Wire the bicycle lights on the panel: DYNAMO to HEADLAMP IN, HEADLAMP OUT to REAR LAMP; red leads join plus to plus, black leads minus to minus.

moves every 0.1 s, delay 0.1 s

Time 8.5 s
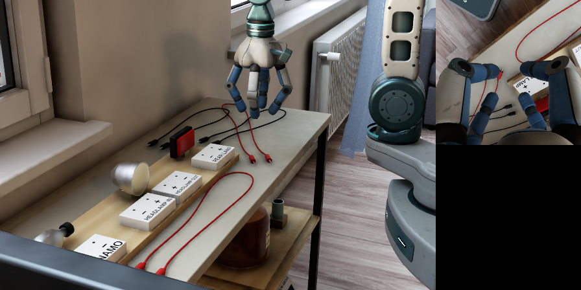C522 R520603569500600499406501533046t500471657i535500658m500535658r465500658e589525547

R495523546502522500500t500502499i497500499m500497499r503500499
R496522538502517501500t500510496i486500494m500486494r514500494
R496522527501513501500t500501500i497500499m500497499r503500499
R497520517501509500500t500508497i485500495m500485495r515500495
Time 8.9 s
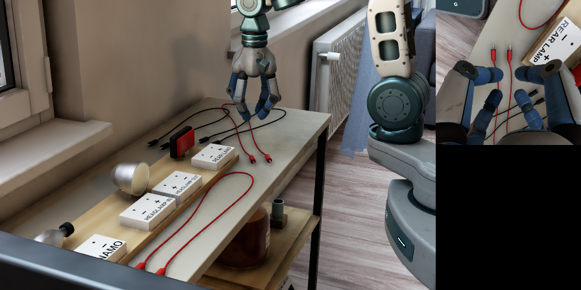C522 R519614588500600499422501562023t500480655i522500655m500522655r478500655e578527555

R498512507501504500500t500512493i478500489m500478489r522500489
R499504502t500497502i505500503m500505503r496500503
R500500500i510500505m500510505r490500505
hold
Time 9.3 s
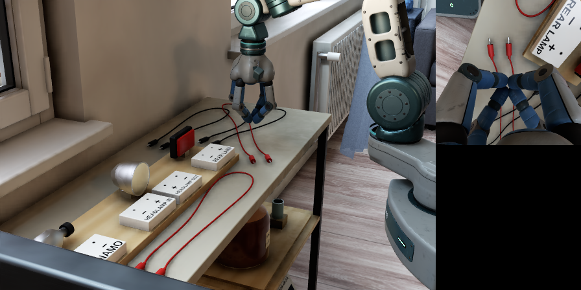C522 R518617590500600500424500565020t500480656i519500655m500519655r482500655e577528556

hold
Ri502500501m500502501
R499500499
hold
hold
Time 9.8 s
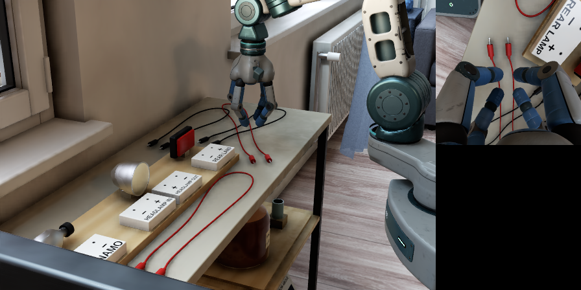C522 R518617590500600500424500565029t500476658i524500657m500524657r476500657e577528556

R500499500
hold
R500500500
R500514497500498500500
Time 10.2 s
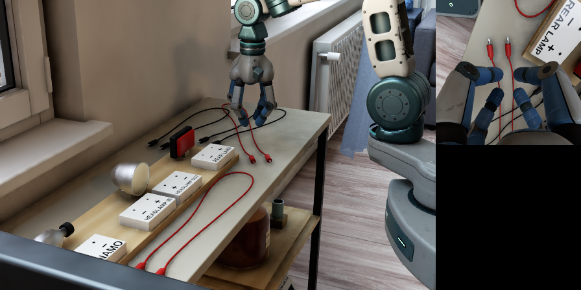C522 R518617590500600500424500565029t500476658i524500657m500524657r476500657e577528556

R500533492500495500500
R500542491500495500500
R501540494e489506509
R501527497
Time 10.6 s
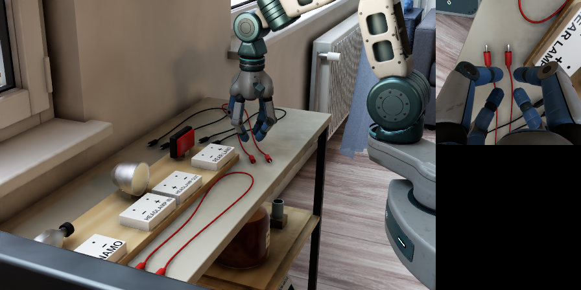C522 R518628587501600500421500561029t500476658i524500657m500524657r476500657e573529557

R501511499
hold
hold
hold
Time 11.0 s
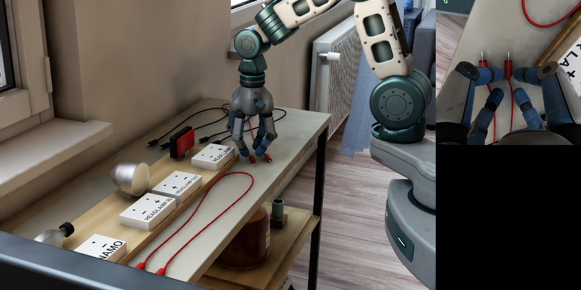C522 R518635587500600500421500561029t500476658i524500657m500524657r476500657e571530559

R500500500
R500501500
R500503500
R500504500
R500504500
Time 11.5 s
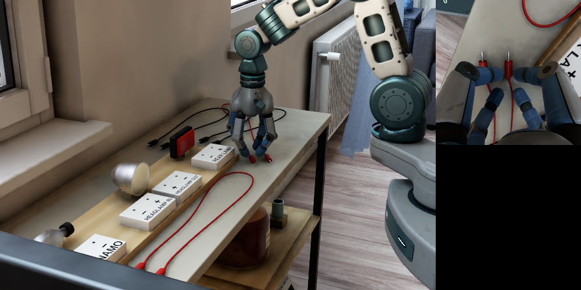C522 R518636587500600500421500561029t500476658i524500657m500524657r476500657e571530559

R500504500
R500505500
R500505500
R500504500
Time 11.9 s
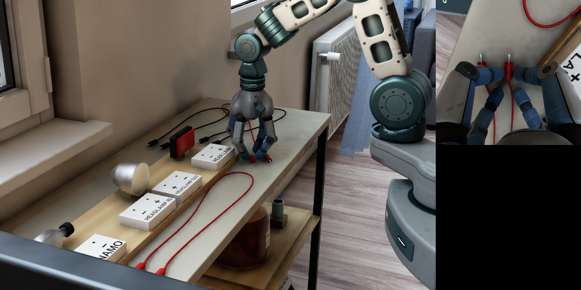C522 R518638587500600500421500561029t500476658i524500657m500524657r476500657e570531560

R500504500
R500500500
hold
Rt500499500
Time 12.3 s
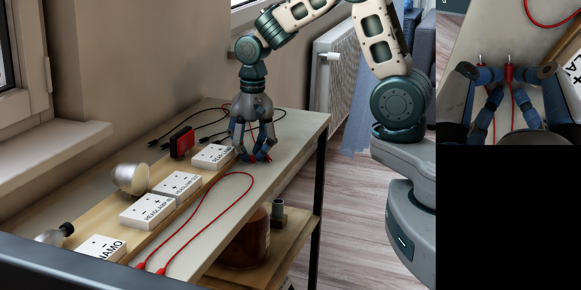C522 R518638587500600500421500561029t500476658i524500657m500524657r476500657e570531560

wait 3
R499502500
R499503500500499500500
hold
hold
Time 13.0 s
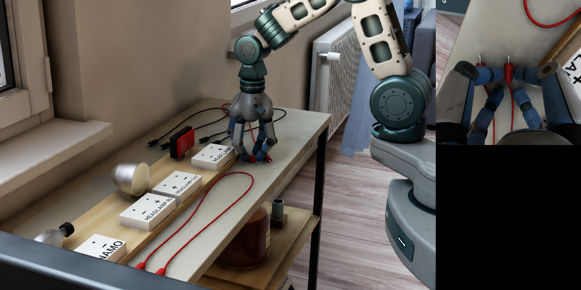C522 R518638587500600500420500560029t500475657i524500657m500524657r476500657e570531560

R500504500
Rt500505500i496500500m500496500r504500500
hold
Ri496500500
Rt500505500i496500500m500496500r504500500
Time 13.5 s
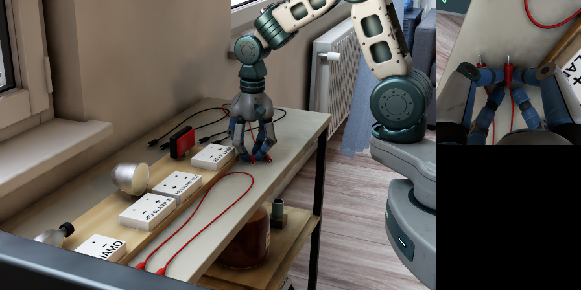C522 R518638587500600500420500560022t500479657i521500657m500521657r480500657e570531560

Ri496500500m500496500r504500500
Rt500501499i497500499m500498499r502500499
Rt500505498i492500497m500493497r506500497
Rr506500497
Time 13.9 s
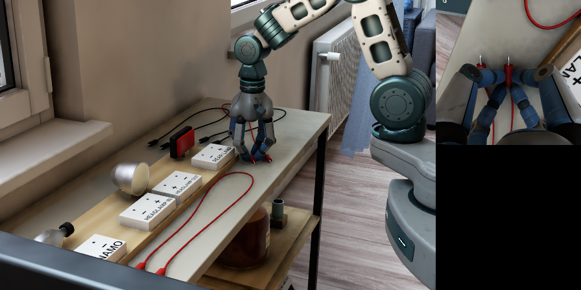C522 R518638586500600500420500560017t500481657i519500657m500517656r484500656e570531560

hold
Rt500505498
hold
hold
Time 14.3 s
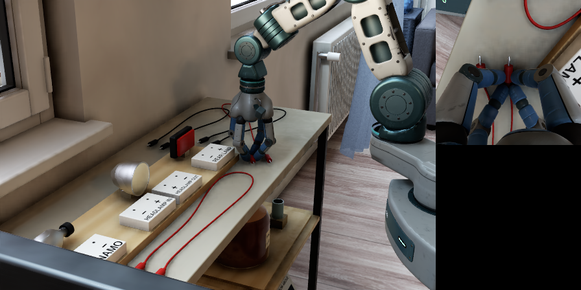C522 R518638586500600500420500560013t500482657i518500657m500513655r488500654e570531560

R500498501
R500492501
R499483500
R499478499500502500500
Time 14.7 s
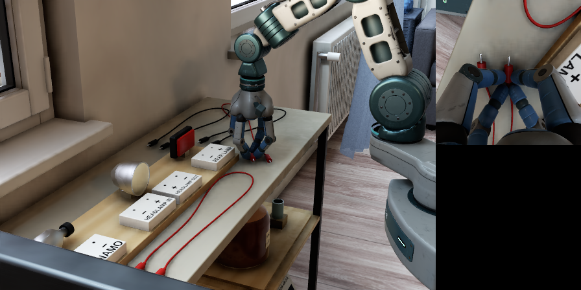C522 R518636587500600500420500560012t500482657i518500657m500513655r488500654e570530559

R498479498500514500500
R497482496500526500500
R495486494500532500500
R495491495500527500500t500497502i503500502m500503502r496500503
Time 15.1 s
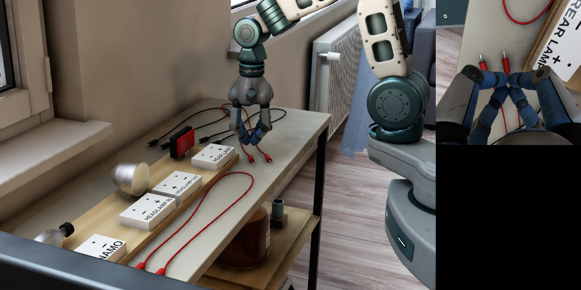C522 R517627585500600500443500582008t500486655i513500655m500513655r488500654e573528556

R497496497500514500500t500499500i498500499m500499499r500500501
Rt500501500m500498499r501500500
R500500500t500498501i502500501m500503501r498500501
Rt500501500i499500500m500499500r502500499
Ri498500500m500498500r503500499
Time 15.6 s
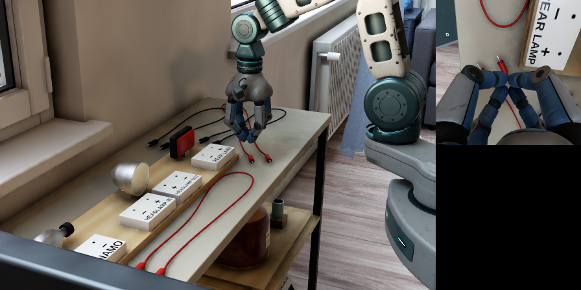C522 R516626584500600500453500588011t500484656i513500656m500514655r486500656e573528555

R501496503500491500500t500501499i499500499m500499499r501500499
R502491507500479500500t500496501i505500501m500505501r495500501
R504491511500472500500t500491502i511500502m500510502r489500502
R505495513500471500500i511500502m500510502r489500502
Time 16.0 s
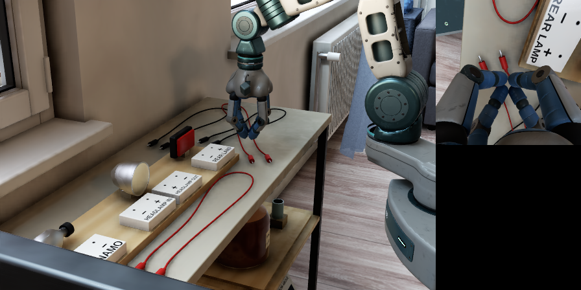C522 R517623587500600500433500574016t500482657i516500656m500517656r484500656e574528556

R503499510500480500500t500494501
R501500505500491500500m500504501
hold
hold
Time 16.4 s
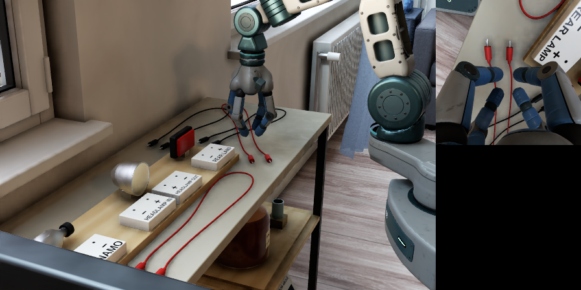C522 R517623590500600500420500560029t500476658i524500657m500524658r476500657e575528557

hold
hold
hold
R501500500
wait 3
R499515496500502500500
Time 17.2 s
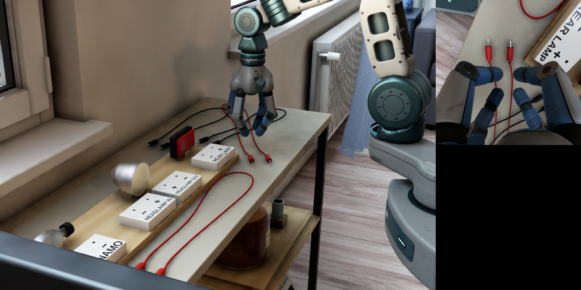C522 R518623590500600500420500560030t500476658i524500657m500524658r476500657e575528557

R499528492500503500500
R499531493
R500525496
R500518498
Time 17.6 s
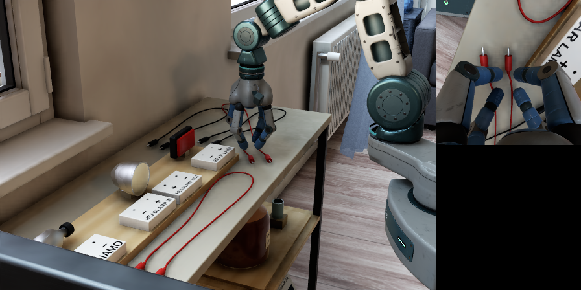C522 R517633587500600500422500562030t500476658i524500657m500524658r476500657e570530559

R500513499
R500509500
R500508500
hold
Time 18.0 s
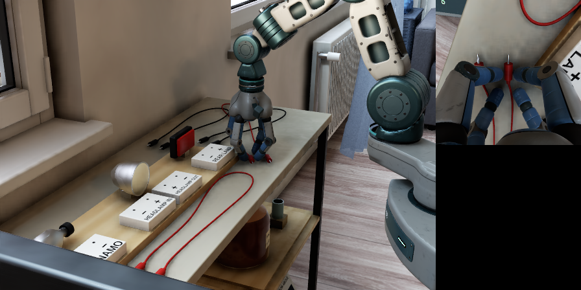C522 R517638587500600500422500562029t500476658i524500657m500524657r476500657e569531560

R500505500t500505500i495500500m500495500r505500500
hold
hold
Rt500505500i495500500m500495500r505500500
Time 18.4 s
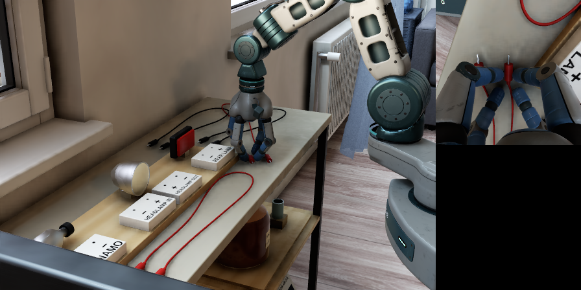C522 R517638587500600500422500562023t500479657i520500657m500521657r480500657e569531559

Rt500502499i497500499m500497499r502500499
Rt500504498i493500497m500495497r505500497
Rt500505498i492500497m500494497r506500497
hold
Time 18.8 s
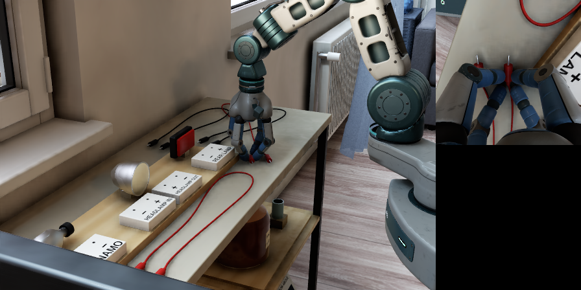C522 R517638587500600499422500562016t500481657i518500657m500516656r484500656e569531560

hold
R500499501
R501492501
R500483500
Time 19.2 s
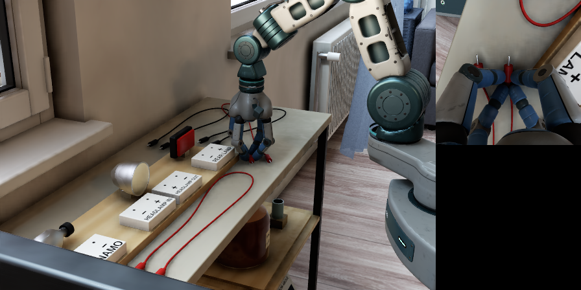C522 R517638587500600499422500562013t500481657i518500657m500513655r488500654e569530559

R500478500501503500500
R498479498500514500500
R496482496500526500500
R495485494500531499500
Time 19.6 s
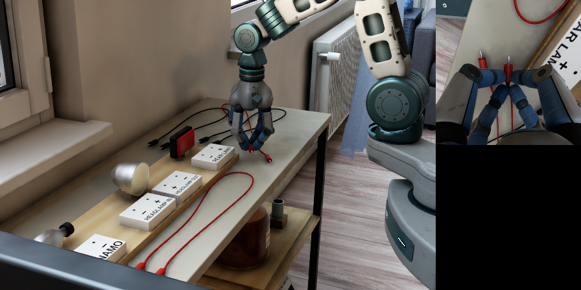C522 R517629587499600500431500572013t500481657i518500657m500513655r488500654e572528556

R494489493500532499500e499499495
R493492492500533500500
R494493492500533500500
R494494492500532500500
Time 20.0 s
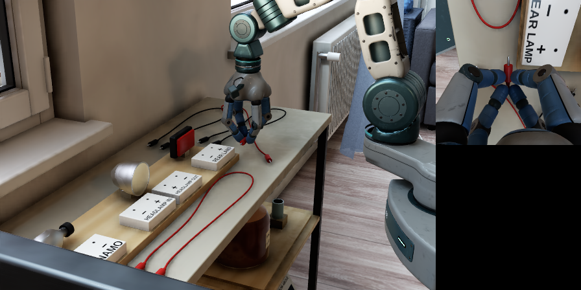C522 R514625584500600500472500596013t500481657i518500657m500513655r488500654e572528553

R494495493500532500500
R494496492500533500500
R493496491500533500500
R493497491500532500500
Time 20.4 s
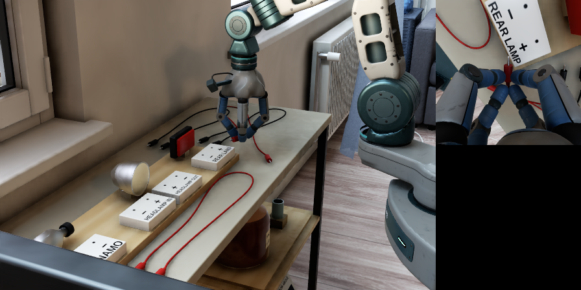C522 R512623580500600500520500598013t500481657i518500657m500513655r488500654e570527550

R493498492500532500500
R493499492500533500500
R492500491500533500500
R492503490500533500500e494500495
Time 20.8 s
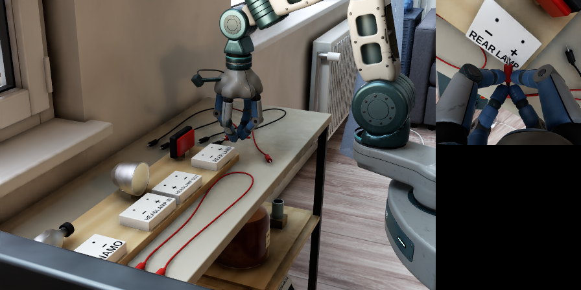C522 R509622577500600500563500578012t500481657i518500657m500513655r488500654e567527546

R492506490500532500500
R494509493500529500500
R496511495501524500500
R498508497501515500500
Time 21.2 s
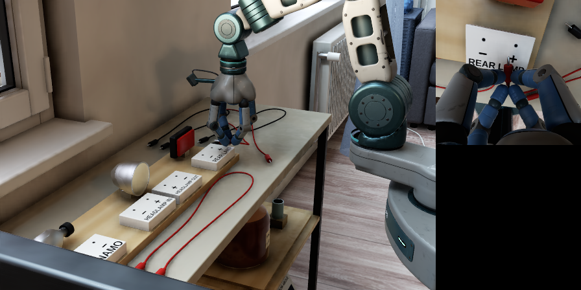C522 R506624573500600500588500547012t500481657i518500657m500513655r488500654e564527545

R500503499
hold
hold
R500502501i494500497
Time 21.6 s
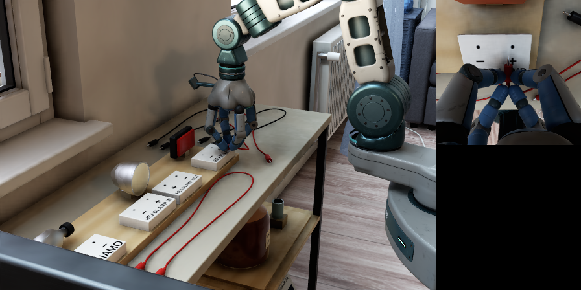C522 R506626573500600500594500534012t500481657i518500657m500513655r488500654e563528544

R500504501t500503499i495500498m500501501r499500501
R500504501i496500498m500502501r498500501
R500503500t500501500i499500499m500504502r495500502
R500502500t500499500i501500500m500505502r494500502
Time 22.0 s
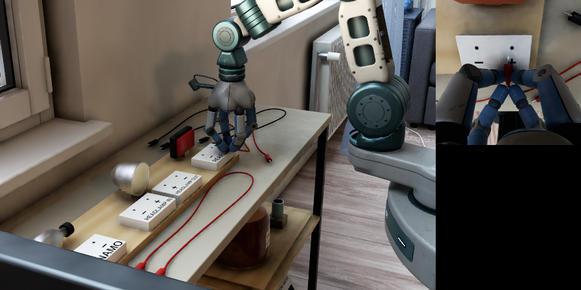C522 R505628573500600500594500535014t500481657i518500658m500514655r487500655e562528545

R500502500m500505502r495500502
R500503500
R500505500500500501500t500501500m500504502
R501505499503500507500
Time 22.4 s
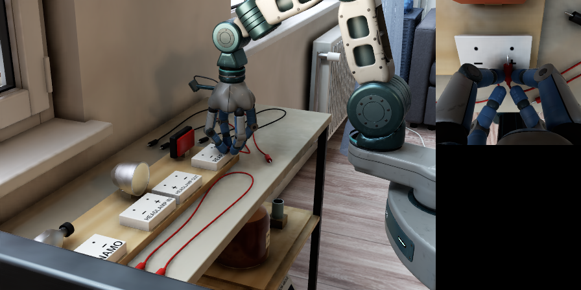C522 R505628573500600501594500535018t500480657i519500657m500518657r482500657e562528545

R503506499506500513500m500503501
R503507499507500516500
R503507499507500517500
R502507499508500517500
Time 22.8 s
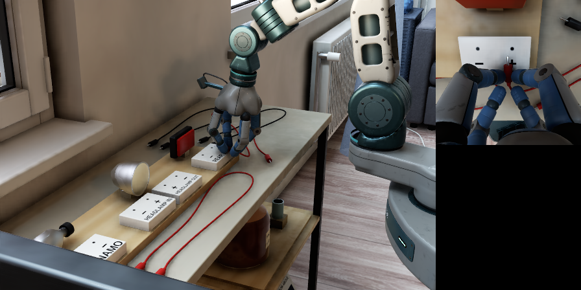C522 R506629573481598509592515535019t500482657i519500657m500519657r481500657e574525540

R501507499508500516500m500502501e524499495
R500507500506500513500t500499501e519500506
R501507501504500510500e516500515
R501506502504501509500e513500522
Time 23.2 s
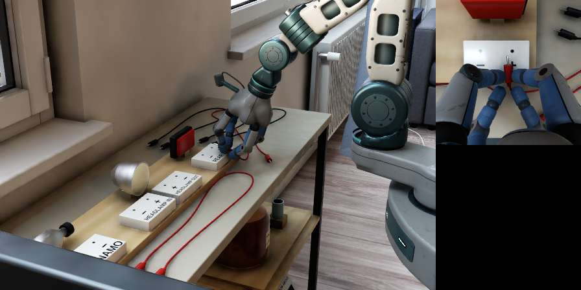C522 R506630573460589519587531538019t500481657i520500658m500520658r481500657e584525541

R500506501504501510500e512501525
R501507500505500512500e509502522
R502507500507500515500e504504514
R501507499508500516500i498500499m500500501e496506505
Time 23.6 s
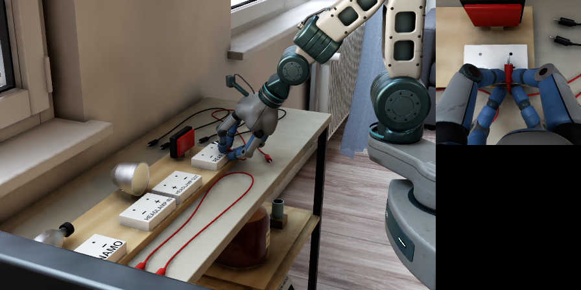C522 R506631573445580526581543540022t500480658i520500658m500520658r481500657e589526549

R501506499507499515500m500499500e492509499
R500504498t500501499
R499503499501500502500t500502499i497500499m500499499
R498502499500500500500
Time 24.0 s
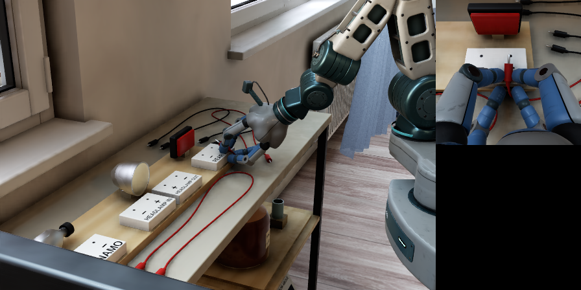C522 R506632573433567531573553544022t500479658i520500658m500520658r481500657e587528549

Rt500503499m500499499
hold
Ri496500499
R500501499r499500501
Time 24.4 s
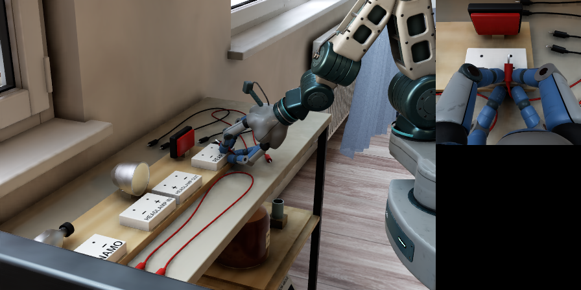C522 R506632573432567531573553544021t500479658i520500658m500520657r481500657e587528549

R501500499i497500499m500499500r500500501
R501500499t500505498i493500497m500494498r505500498
R502500499m500493497r506500497e504502501
Rt500506497i492500496r506500497e504501500
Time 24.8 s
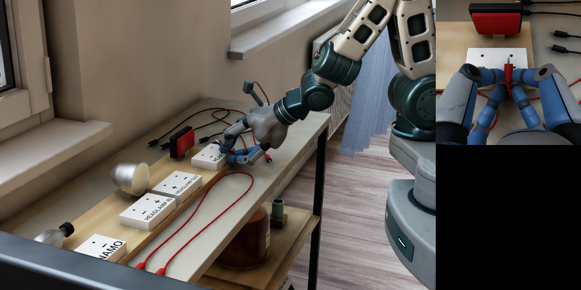C522 R506632573432567531573553544020t500480658i520500658m500519657r482500658e587528549

hold
Rm500497499
Rr502500499
hold
R500499500
R500496499
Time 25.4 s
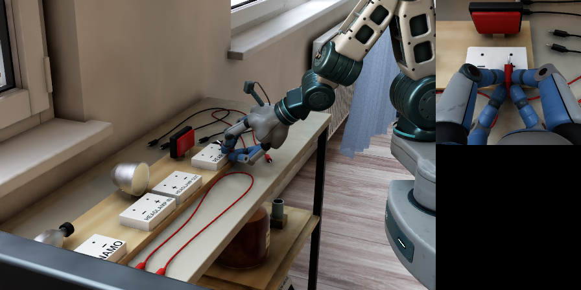C522 R507632572433567531573553544014t500481657i519500657m500514656r487500655e589528549

R500491500499500498500
R498486501496500492500
R496483502493501486500
R493486502492500483500
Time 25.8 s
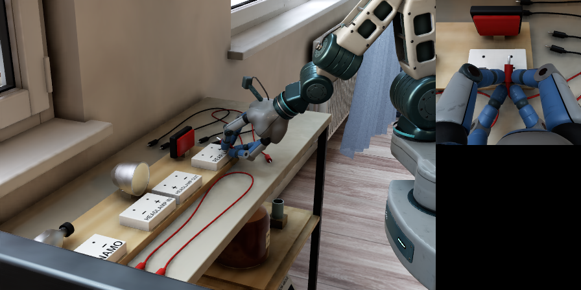C522 R506627573438573529577549542014t500481657i519500657m500514656r487500655e595526550

R491490502492499482500
R490492502492500482500
R490492503492500483500
R489493503492500483500
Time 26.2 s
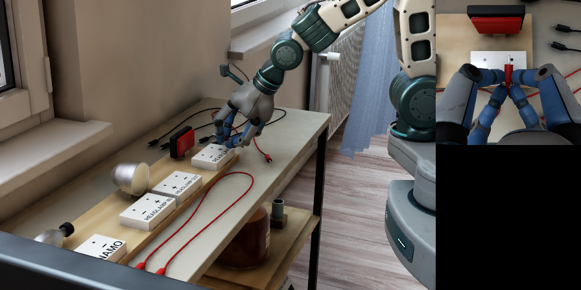C522 R503623573459589519587532538014t500481657i519500657m500514656r487500655e589527552

R490494503492500483500
R490495503492500483500
R491495503492500483500e463512510
R493496502492500482500e462514511
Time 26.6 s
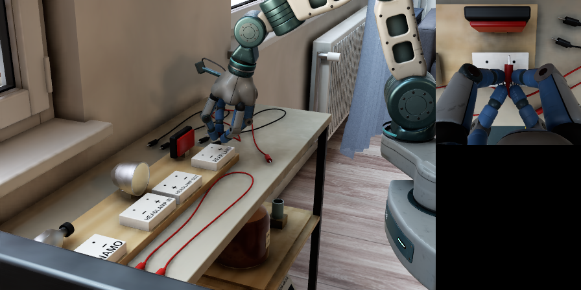C522 R500621574482598508593514535014t500481657i519500657m500514656r487500655e574531555

R496497502493500484500
hold
R499500500
R501499500500501500500
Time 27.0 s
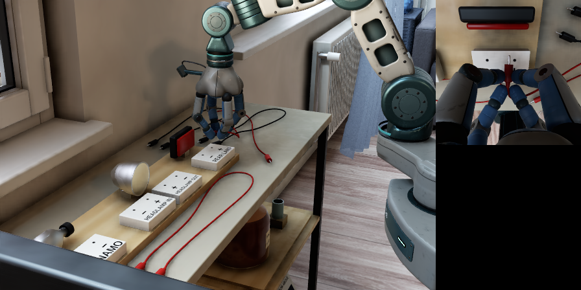C522 R498620575500600500594500535014t500481657i519500657m500514656r487500655e566534557

hold
hold
R500500500
R502501499501500501500
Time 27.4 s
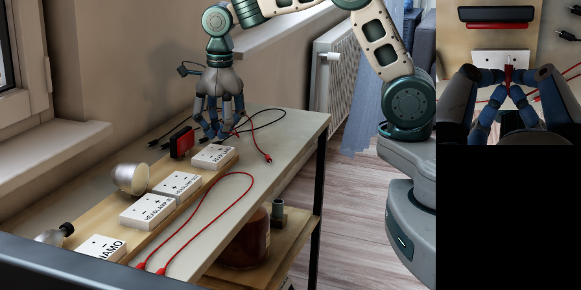C522 R499620575500600500594500534014t500481657i519500657m500514656r487500655e566534557

R509504498503500506500
R516506496505500510500
R519507495506500512500
R516508495506500513500
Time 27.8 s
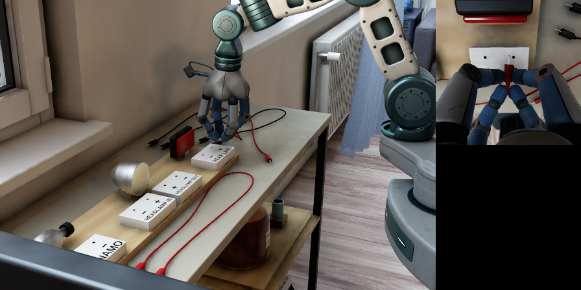C522 R503622574490599505594508534014t500481657i519500657m500514655r487500655e576530555

R511509497506499513500
R506510498505499512500
R503511498505500512500
R503509499505500511500
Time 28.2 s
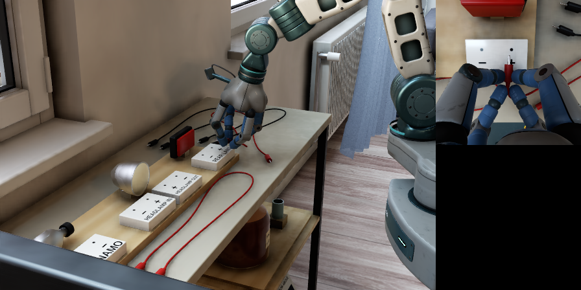C522 R506626573472595513591522536014t500481657i519500657m500514655r487500655e586528553

R503505499503500506500
hold
hold
hold
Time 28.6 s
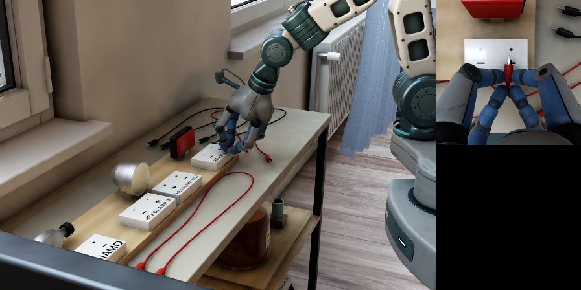C522 R507628573465592517589527537014t500481657i519500657m500514655r487500655e589527553

R498502500
R497505501t500504499i494500498m500499500r500500501
R498505501t500503499i496500498m500501500r498500501
R499503501t500501499i499500499m500504501r496500501
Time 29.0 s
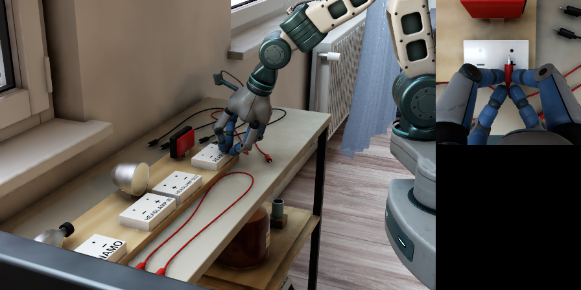C522 R506629573465592516589527537015t500480658i519500657m500514656r486500656e587528553

R500502500t500500499i501500500m500506502r494500502
hold
R500503500m500505501
R500505500500500501500t500500501m500504501
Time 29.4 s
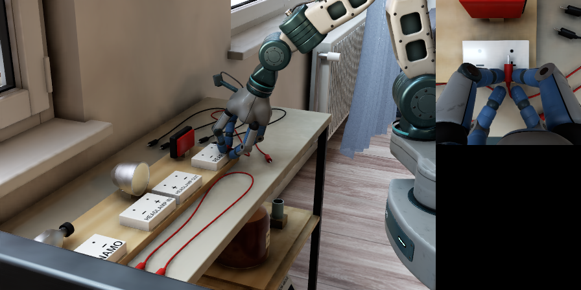C522 R506630573465592517589527537020t500480657i520500657m500519657r481500657e587528553

R501506500502500506500
R501506500505500510500
R501507500506500512500
R501507500506500512500i499500500
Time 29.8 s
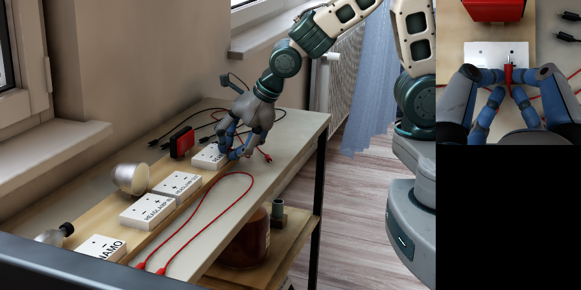C522 R506630573452585522584537539021t500481657i521500658m500521657r480500657e590527552

R501507500506500512500
R501506500506500512500m500501501e499504497
R500506500507500512500i498500500e497506494
R500506500506500512500e494509493
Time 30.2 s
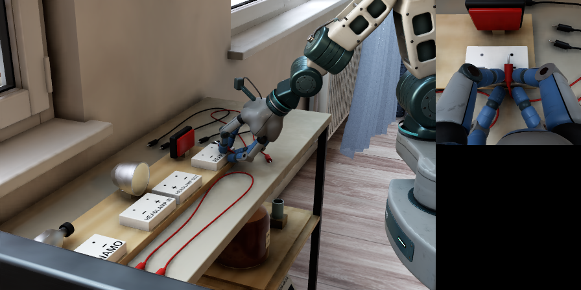C522 R506631573437572529576549543023t500479658i521500658m500521658r480500657e591528550

R500504500504500507500t500501499m500499500
Ri498500499
Ri497500499
R499502500500500500500
